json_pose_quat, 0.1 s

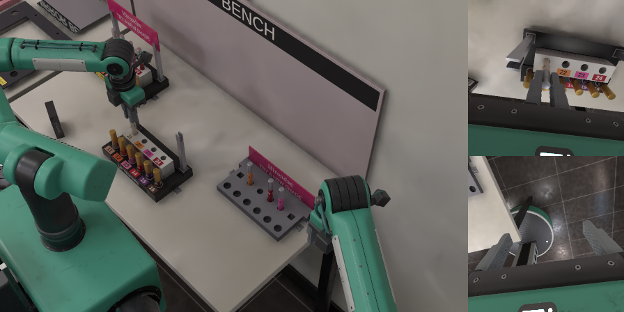R 460 -294 282, 0 0 -100, 0 -100 0, 110. L 414 407 141, 0 0 -100, 7 -100 0, 12. Camera -82 -697 1434, 38 50 -78, 78 -63 -3
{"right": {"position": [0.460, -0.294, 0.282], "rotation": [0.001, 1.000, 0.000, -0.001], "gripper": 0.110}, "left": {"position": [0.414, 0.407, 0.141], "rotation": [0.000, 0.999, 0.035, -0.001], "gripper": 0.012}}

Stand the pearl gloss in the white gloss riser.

{"right": {"rotation": [0.000, 1.000, 0.000, -0.002]}, "left": {"position": [0.415, 0.407, 0.134], "rotation": [0.001, 0.999, 0.035, -0.001], "gripper": 0.000}}
